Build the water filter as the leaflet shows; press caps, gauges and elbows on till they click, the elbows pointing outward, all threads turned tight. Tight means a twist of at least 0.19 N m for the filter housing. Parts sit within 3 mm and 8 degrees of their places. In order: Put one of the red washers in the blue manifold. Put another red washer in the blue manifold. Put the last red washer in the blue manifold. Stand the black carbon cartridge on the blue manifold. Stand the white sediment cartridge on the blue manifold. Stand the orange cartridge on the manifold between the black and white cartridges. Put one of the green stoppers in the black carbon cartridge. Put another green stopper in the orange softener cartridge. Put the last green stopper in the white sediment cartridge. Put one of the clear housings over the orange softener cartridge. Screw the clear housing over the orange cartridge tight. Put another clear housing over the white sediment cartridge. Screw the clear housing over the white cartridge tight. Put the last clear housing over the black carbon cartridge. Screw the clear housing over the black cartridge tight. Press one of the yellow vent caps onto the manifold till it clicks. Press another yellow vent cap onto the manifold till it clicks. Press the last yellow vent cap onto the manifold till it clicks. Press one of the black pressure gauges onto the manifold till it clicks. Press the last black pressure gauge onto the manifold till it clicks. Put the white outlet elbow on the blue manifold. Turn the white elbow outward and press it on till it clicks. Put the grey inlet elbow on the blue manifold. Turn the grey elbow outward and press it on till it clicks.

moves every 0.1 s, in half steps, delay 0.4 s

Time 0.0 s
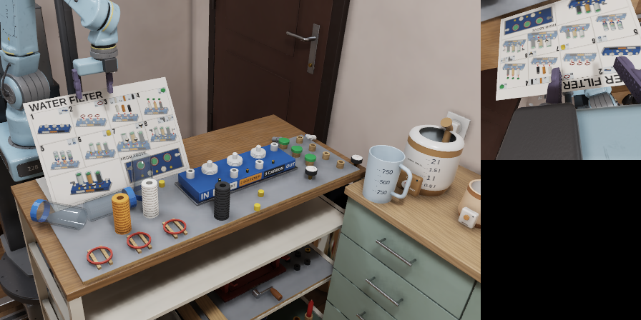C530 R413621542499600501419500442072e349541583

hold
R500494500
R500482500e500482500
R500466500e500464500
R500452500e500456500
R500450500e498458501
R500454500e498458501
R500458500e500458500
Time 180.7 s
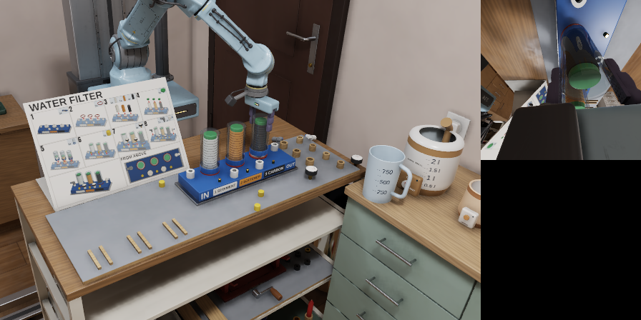C530 R515656576499600501562502422057e451555583

R530500492499614503500
R529500485498614501500
R525500480498614501500
R520500477498610501500
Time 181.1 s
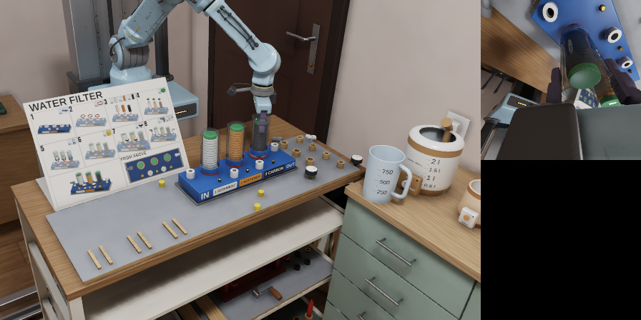C530 R521656578499600501486501401057e458554589

R517500472498612501500
R512500471499614503500
R506500469499612503500
R500500468499612503500
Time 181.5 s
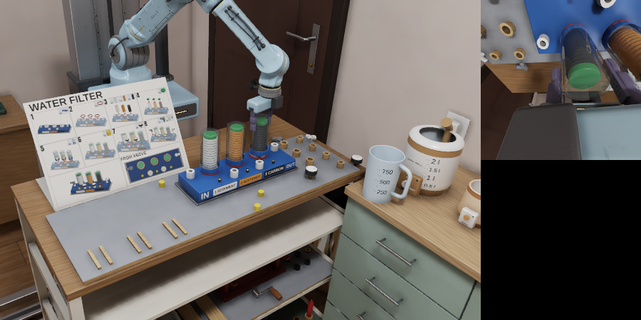C530 R526656575499600501417500444057e464555595

R494500470499610503500e516504513
R488500472498614504500e514504514
R483500475499612506500e515502522
R479502480501614504500
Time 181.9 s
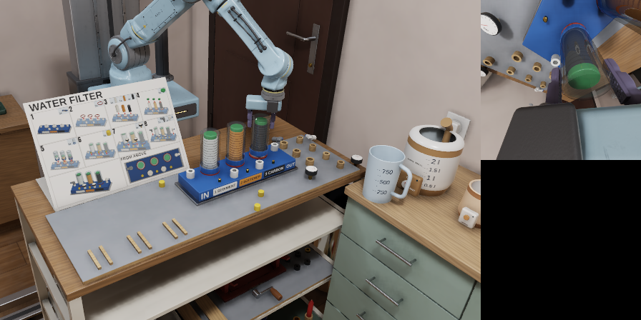C530 R527656569500600502403499524057e469556599

R476500485501614504500
R474502491501614504500
R473502496501614504500
R475502502502614503500
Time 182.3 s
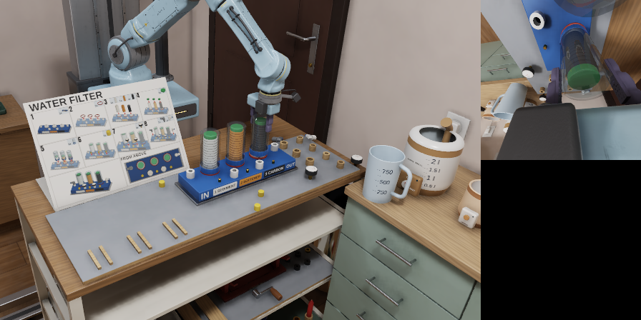C530 R523656564500600501452499588057e471556603

R475502510502616503500
R481502511501600502500
R486502512501580502500e524506542
R494502509501552502500e525510536
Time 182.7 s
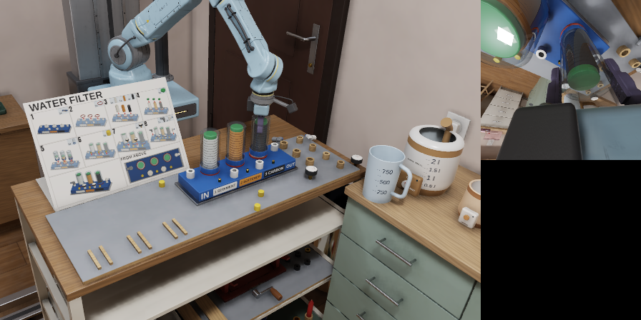C530 R517656564499600501534500594057e474554611

R499502503501524502500e515508519
hold
hold
R500500500500500500500
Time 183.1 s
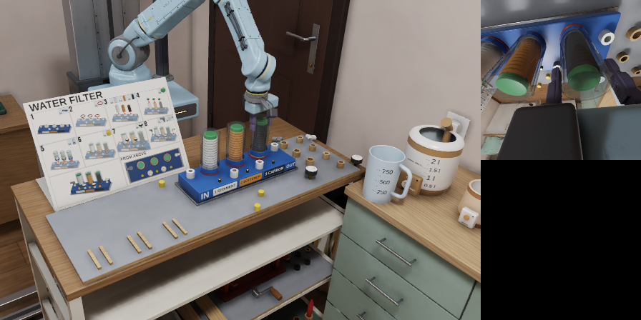C530 R514656566499600501580500560057e478555619

hold
hold
hold
R502500499501500502515
R502500499501496502500e509508506
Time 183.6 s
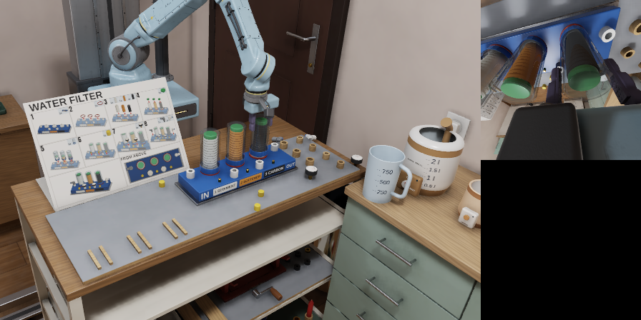C530 R514656566499600501581500559057e478555620

R504500492500476500500e508508502
R505500487500450500500
R513500479500420500500
R522500478502400499500
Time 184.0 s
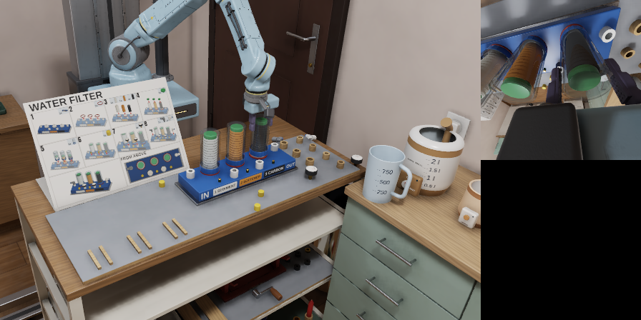C530 R514656566499600501580500560067e479556620

R529500485502392499500
R532500493502390499500
R533500502502390499500
R531500510501390497500
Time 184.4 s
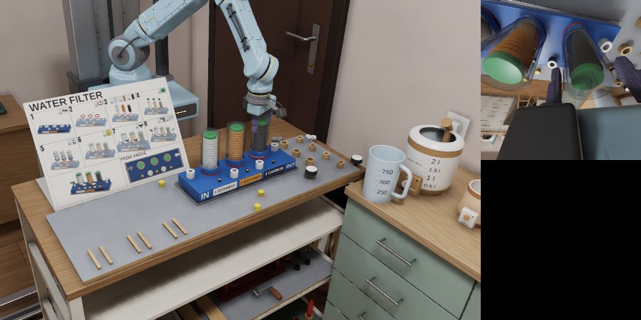C530 R517656562498600501537500593072e477556614

R530500516501392497500
R525498522500390500500
R521500527500390500500
R516500530502390499500
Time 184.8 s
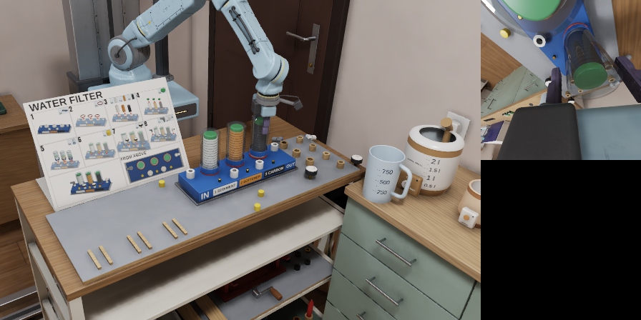C530 R524656563499600501455498589072e475558607

R507500532502390499500
R499500534502388499500e477490480
R494498533501390497500e474488479
R487500531501390497500e473488482
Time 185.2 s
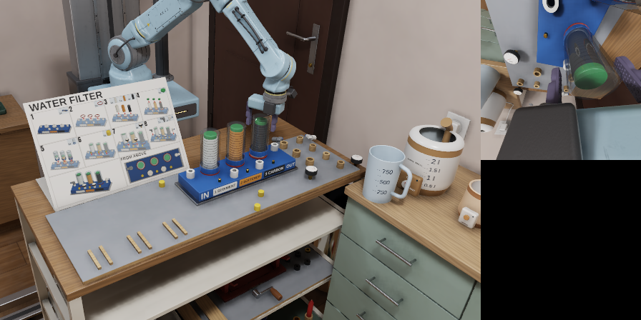C530 R528656568498600501404498527072e473558603

R480500528500392500500e473488482
R475500524500390500500
R472500516502390499500
R468500510502392499500
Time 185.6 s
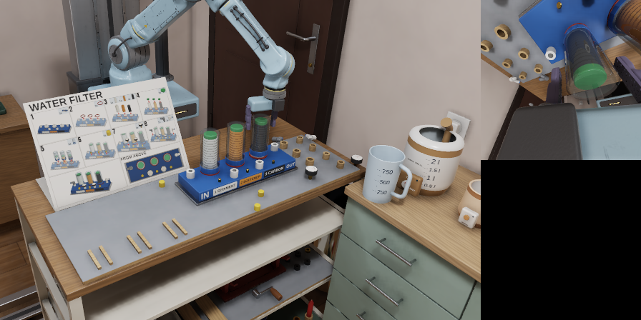C530 R527656575499600501416500446072e468555599

R466500503500390500500
R466500496499390498500
R469500490502392499500
R472500483502396499500
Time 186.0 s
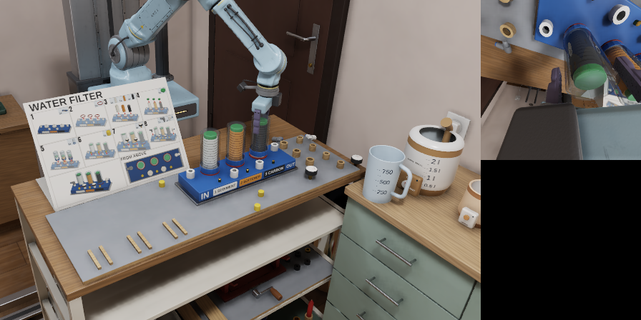C530 R521656579498600502483501401072e461553594

R484500480502414499500
R494500480500434500482
R501502487500462500500
R501502494500486500500
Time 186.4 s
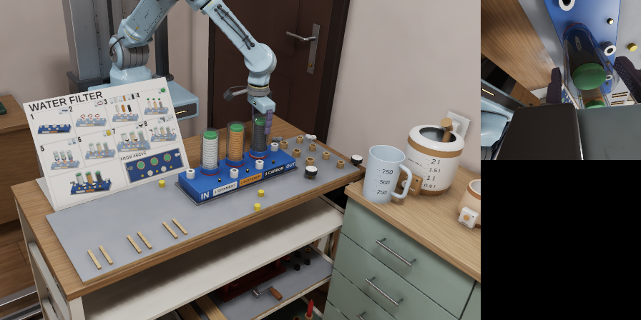C530 R515656577499600501561502421072e453553587

hold
R501500497500502500494
hold
hold
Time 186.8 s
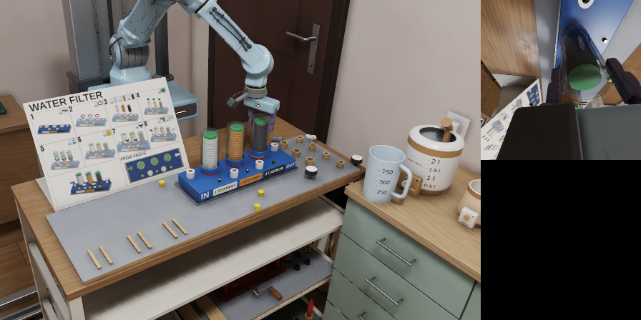C530 R514656575499600501583502445057e451554584

hold
R502500499500506500500
R504502502500526500500
R509502506500550500500
R516502509500578500500e520498518
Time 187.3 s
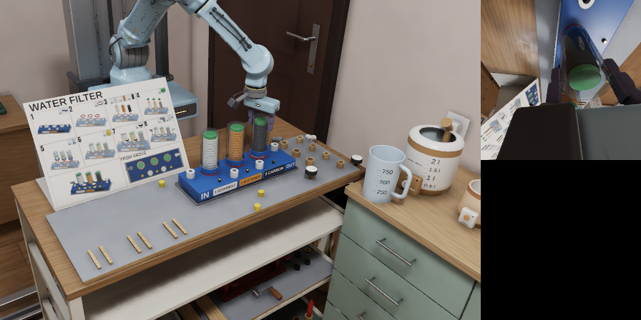C530 R514656575499600501583502445057e451554584

R521502510500598500500
R524502508498606501500
R528502503499610503500
R529502497499614503500
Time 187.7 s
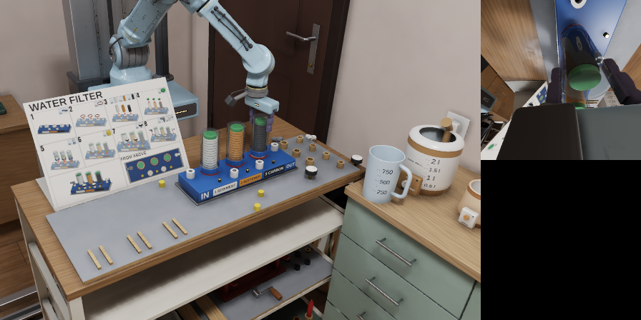C530 R515656576499600501560502420057e453553586

R529500493500614500500
R527500487500612500500
R524502482498614501500
R520502477499614503500
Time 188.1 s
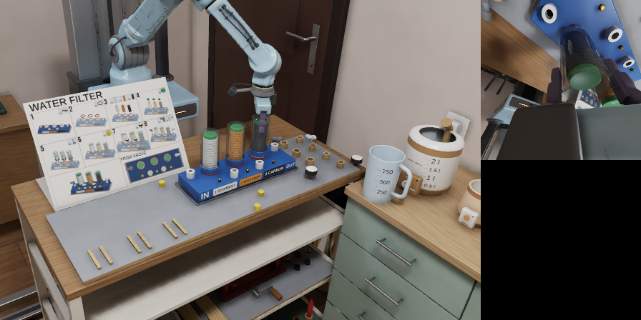C530 R521656578499600501483501402057e460553594

R515502473499614503500
R510502472498610501500
R504502471499612503500e520510515
R499502469499612503500e519510514
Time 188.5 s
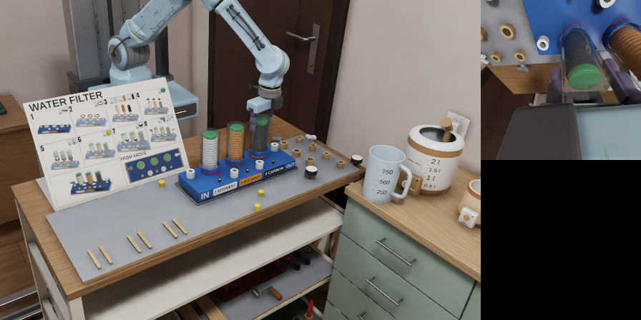C530 R526656575499600501415500447057e467555599

R493502471499614503500e520506518
R488502475499612503500e519506521
R483502478501614504500e517504522
R478502481501614504500e517504525
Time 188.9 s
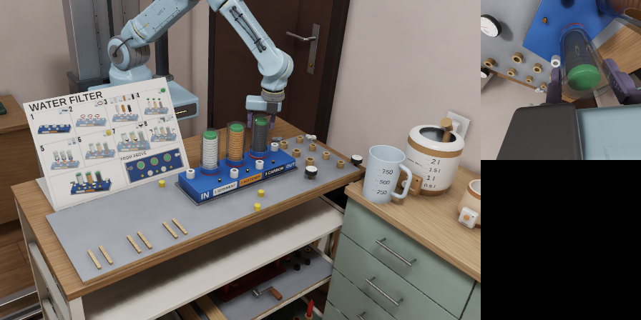C530 R527656569500600502404499527057e471556603

R476502485501614504500e516502528
R473502492501614504500e517502529
R474502498501612504500e517502532
R473502503502614503500
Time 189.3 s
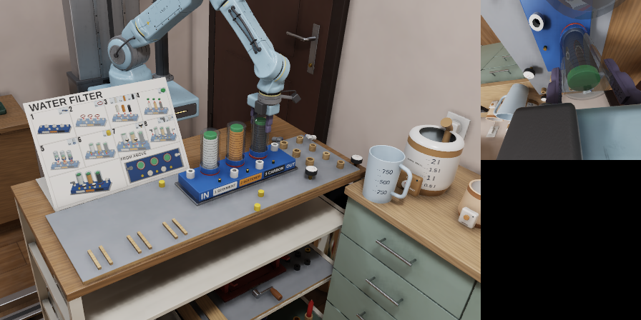C530 R523656564500600501455499589057e474556608

R475502510502614503500
R482502512501598502500
R488502511501574502500
R494502506501544502500
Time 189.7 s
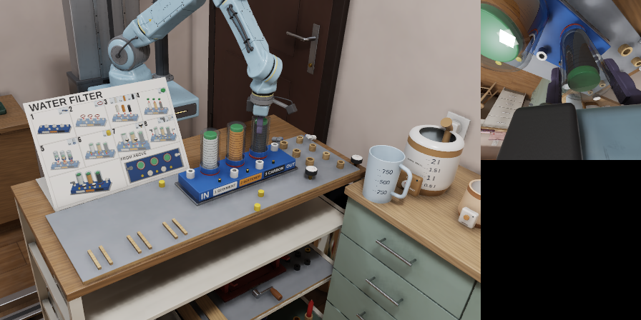C530 R517656564499600501536500593057e477556615

R498502501501518502500
hold
hold
R500500500500500500500
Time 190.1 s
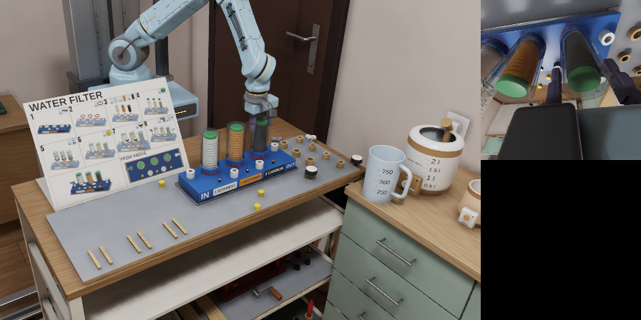C530 R514656566499600501580500560057e480556621

hold
hold
hold
R502500499500500500515
R501500497501496502500
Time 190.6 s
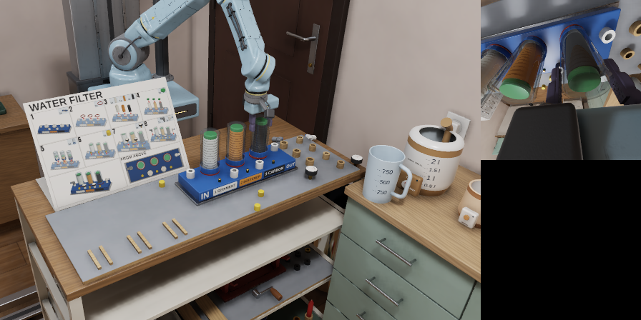C530 R514656566499600501581500559057e480556622

R504500492500474500500
R505500487500450500500
R511500481502422499500
R520500479502404499500
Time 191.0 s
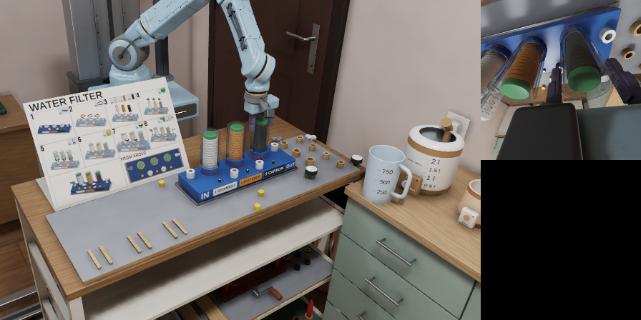C530 R514656566499600501580500560071e480556621

R528500484501396497500
R533500495501392497500
R533500502500396500500
R533500509500394500500
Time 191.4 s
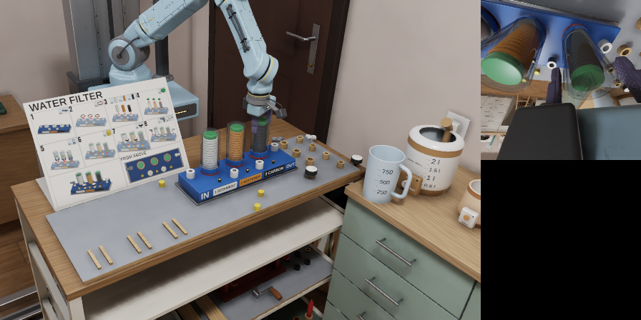C530 R517657562498600501537499593072e477557614

R527500515502394499500
R523498520502396499500
R521498524501394497500
R516498528501394497500e484496480
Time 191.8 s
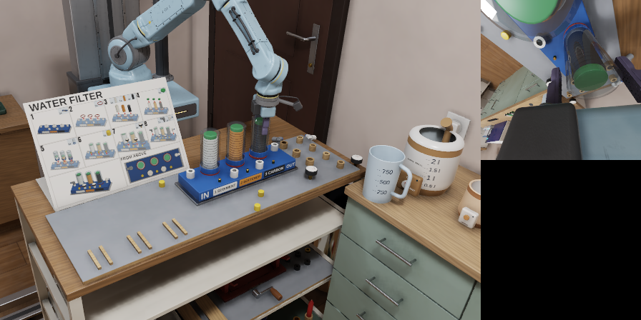C530 R524657563498600501458498591072e476558607

R508500530500394500500e482494481
R502500532500394500500
R496500534502394499500
R490500531502394499500
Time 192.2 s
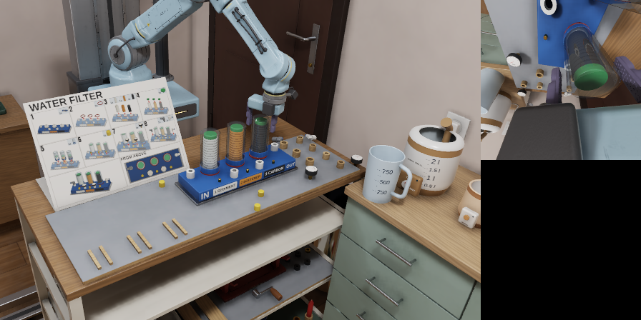C530 R528656568499600501405499532072e473558603

R485500527500394500500
R480500523499396498500
R473500521502392499500
R468500514502394499500
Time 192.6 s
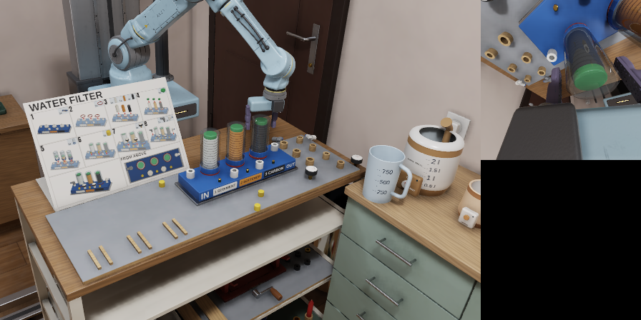C530 R528656575499600502411499454072e468556599

R468500507502394499500
R468500500500396500500
R468500495500396500500
R471500488502396499500e462504461
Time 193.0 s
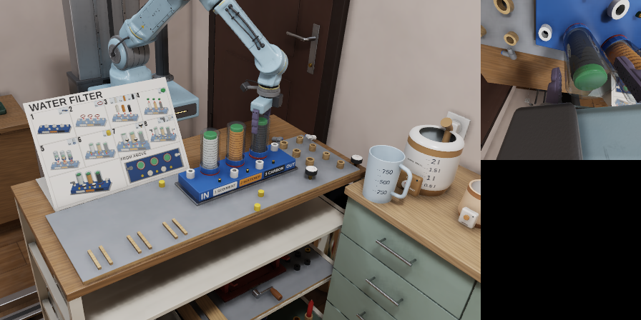C530 R522657579499600501472501404072e462553595

R480500482502414499500e469510461
R492500481500436500482
R499500488500464500500
R501502494500488500500
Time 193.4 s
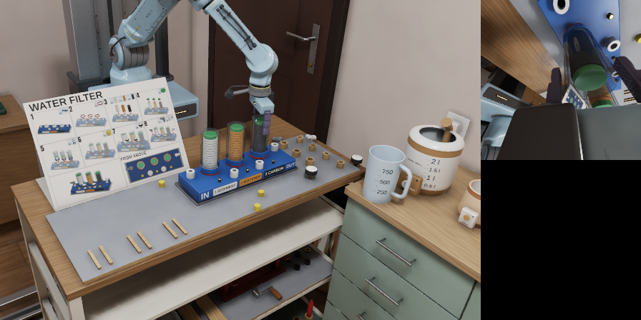C530 R515656578498600501549502413072e454553588

hold
R501502497500502500492
hold
hold
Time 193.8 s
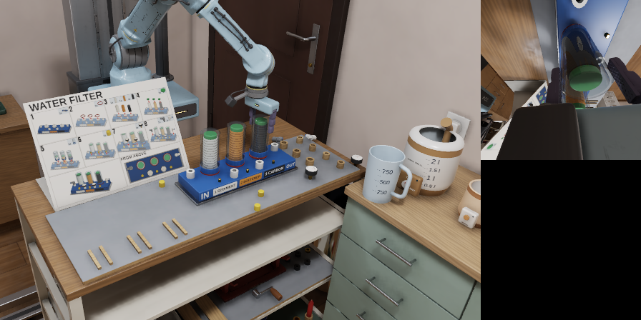C530 R514656576498600501574502432058e452554584

R501500497500502500504
R502502499500506500500
R506502501500528500500
R511502505500554500500
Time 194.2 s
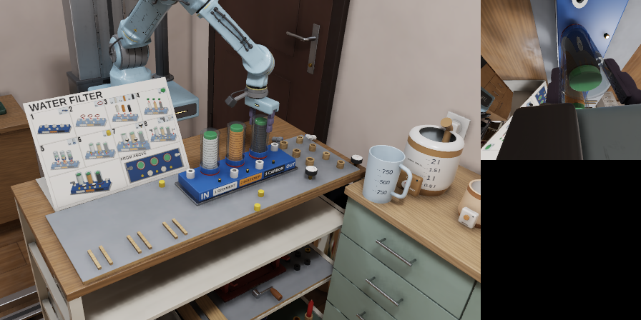C530 R514656576498600501574502433058e452554585

R517502508500582500500
R524502508500602500500
R527502504499612503500
R528502498499614503500
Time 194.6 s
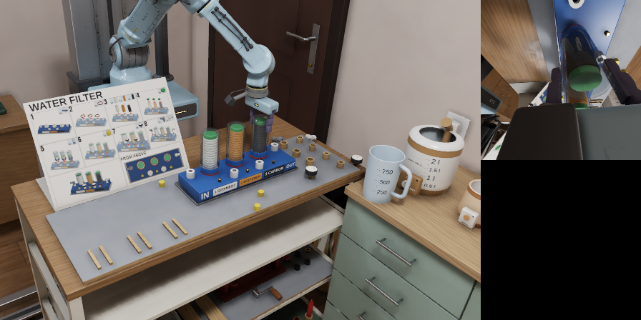C530 R515656577499600501560502420058e453554586

R528502491499614503500
R527502487499614503500
R524502482498612501500
R519502478498612501500
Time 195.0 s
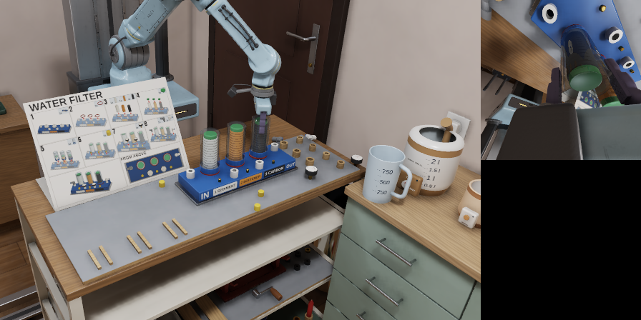C530 R521656578499600501485501401058e460553593

R514502474499614503500e526512517
R510502472499614503500e522512514
R503502472499610503500
R497502471499612503500
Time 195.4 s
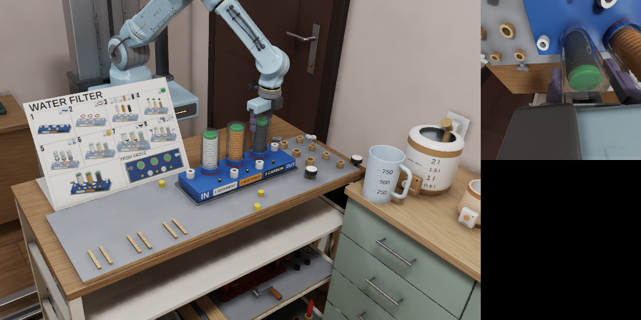C530 R526657575499600501416500446058e467555599

R491502472499612503500
R486502476501612504500
R481502479501612504500
R479502483501612504500
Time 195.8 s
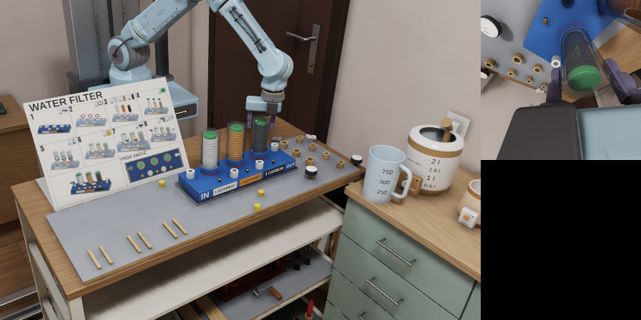C530 R527657569500600501404499527058e471556603

R475502488501610504500
R474502493501610504500
R474502501502610503500
R475502505502610503500
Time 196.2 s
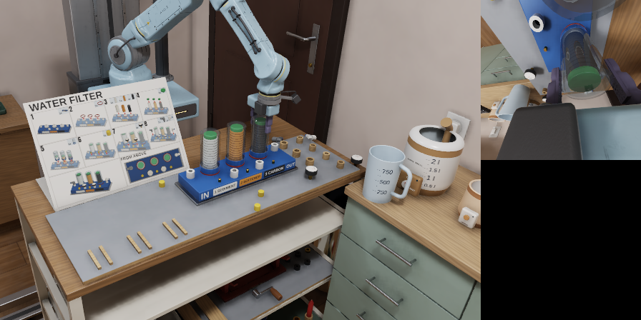C530 R523657564500600501457499590058e474557608

R476502511502610503500
R480502516502608503500e516502538
R505500497500482500500e497500492
hold
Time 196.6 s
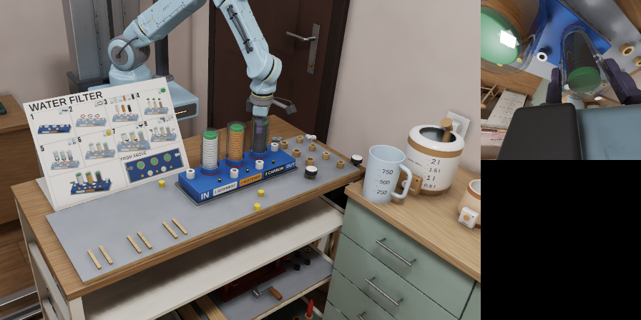C530 R517657564500600501537500593058e478556615

hold
hold
hold
R500500500500504500490
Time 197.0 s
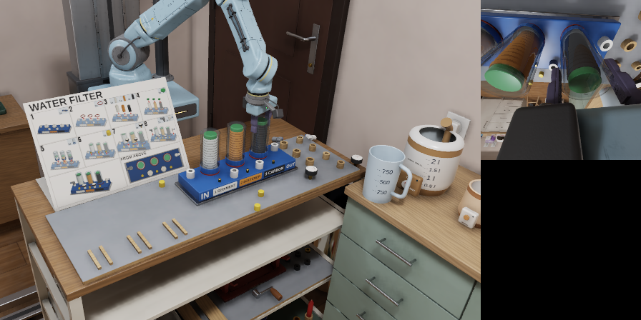C530 R516657564499600501551500586057e478556617

R498500501500508500500
R497500502500512500500
R497500502500512500500
R498500501500508500500
